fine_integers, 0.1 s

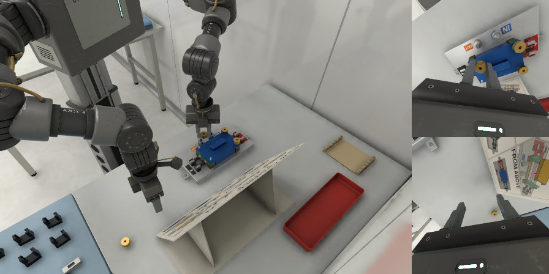R 521 -301 122, 0 0 -100, 87 -49 0, 71. L 506 -5 113, 0 0 -100, 84 54 0, 24. Base. Camera 873 -543 797, -38 57 -73, 85 53 -2
52104,-30061,12217,27141,15806,7,7074,50618,-481,11288,-15090,-27494,-17,2356,0,0,0

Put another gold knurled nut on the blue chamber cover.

52085,-30032,12246,27139,15806,8,7074,50313,-3013,10491,-13517,-28363,12,16,-1,1,-1
